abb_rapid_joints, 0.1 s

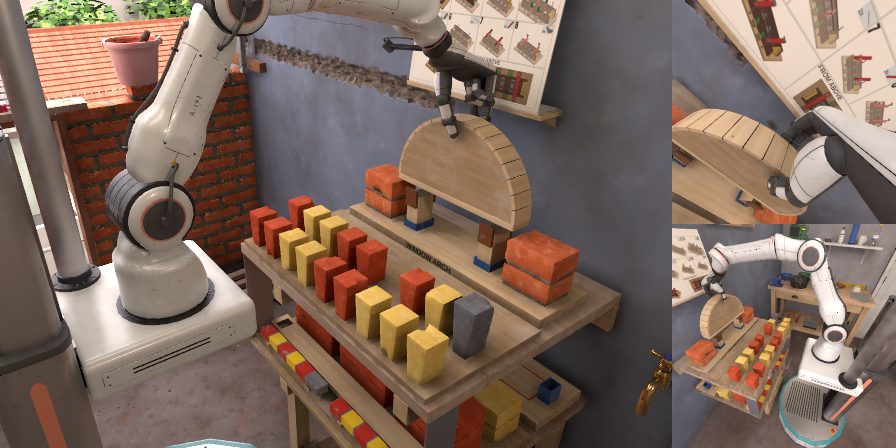R joints -2 24 77 -33 49 -5, 785 -24 334, 0 -26 -97, 100 -1 0, 50, tips 22 31 176, 34 102 178, 9 102 178, -14 61 79, -31 59 73. Torso joints 538. Base. Camera -155 -823 709, 52 72 -46, 81 -58 -1
MoveAbsJ [-1.8,24.1,77.5,-32.7,49.3,-5.5], vmax, fine, tool0;
g_MoveTo 49.8;
Set_thumb [21.8,31.2,176.4];
Set_index [34.2,102.3,178.0];
Set_middle [9.2,102.3,177.7];
Set_ring [-14.2,61.4,79.4];
Set_little [-31.0,59.2,72.6];
Set_torso [538.3];
Set_base [0.0,0.0,0.0];

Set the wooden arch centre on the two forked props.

MoveAbsJ [-1.8,24.1,79.1,-32.5,47.4,-4.7], vmax, fine, tool0;
g_MoveTo 34.6;
Set_thumb [23.9,64.3,167.4];
Set_index [32.2,85.3,174.0];
Set_middle [8.4,86.3,172.6];
Set_ring [-14.5,61.8,79.0];
Set_little [-30.3,58.7,73.3];
Set_base [-0.1,-0.1,0.0];
